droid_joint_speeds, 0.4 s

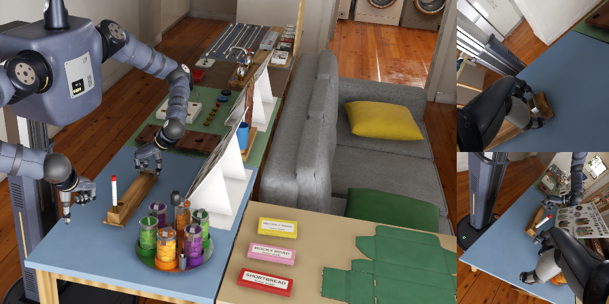R joints 33 91 -60 129 112 -54 -77, 281 -281 173, 0 0 -100, -15 99 0, 49, tips 15 2 124, 15 90 125, 7 44 75, -10 41 66, -21 39 59. L joints 41 49 -82 115 84 -88 -108, 244 187 43, 0 0 -100, 99 13 0, 37, tips 15 -9 125, 15 -79 125, 6 -44 72, -10 -40 64, -21 -39 57. Torso joints 770. Base. Camera 1057 -1274 1034, -29 83 -48, 93 36 7

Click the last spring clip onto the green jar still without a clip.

[0.00, 0.00, 0.00, -0.01, 0.00, 0.00, 0.00, 0.48, 0.000, 0.000, 0.000, 0.000, 0.000, 0.000, 0.000, 0.000, 0.000, 0.000, 0.000, 0.000, 0.000, 0.000, 0.000, 0.18, -0.13, 0.26, 0.12, 0.32, -0.04, 0.64, 0.77, 0.000, -0.008, -0.003, 0.002, 0.006, -0.001, 0.000, 0.000, -0.010, 0.000, 0.000, -0.010, 0.000, -0.003, -0.006, 0.000, 0.000, 0.000, 0.000]
